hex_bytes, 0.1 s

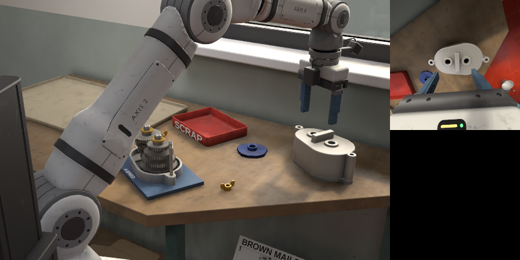R 289 433 1092, 0 100 0, 53 0 -85, 80. Camera 573, 0 40 92, 100 0 0

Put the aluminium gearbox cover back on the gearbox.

82780C83E8017ED824468
